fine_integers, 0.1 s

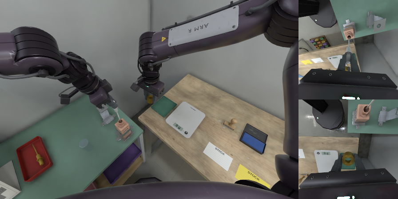R 494 -39 211, 0 0 -100, 66 75 0, 36. L 434 120 268, 13 -32 -94, 93 38 0, 13. Base. Camera 132 -5 648, 64 -5 -77, -8 -100 0
49429,-3901,21063,10994,29405,-20,3592,43447,12018,26813,15808,23556,-2838,1346,0,0,0

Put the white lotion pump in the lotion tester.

49520,-3896,21023,10998,29412,-28,0,43548,12036,23006,15800,23545,-2842,47,-13,-12,1
